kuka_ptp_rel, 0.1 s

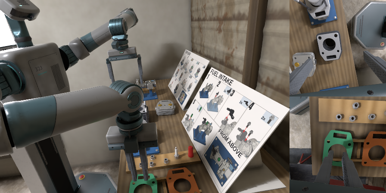R joints 96 53 -101 104 -89 82 -47, 595 -328 75, 1 1 -100, 99 13 1, 22. L joints 116 31 -99 123 -70 82 8, 463 97 223, 0 0 -100, -99 -17 0, 128. Torso joints 683. Base. Camera 730 -701 493, -21 89 -39, 98 18 -13

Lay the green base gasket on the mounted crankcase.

R: PTP_REL {A1 -0.52, A2 -0.06, A3 -0.14, A4 -0.09, A5 -0.41, A6 -0.47, A7 0.02}
R: GRIP(59.5)
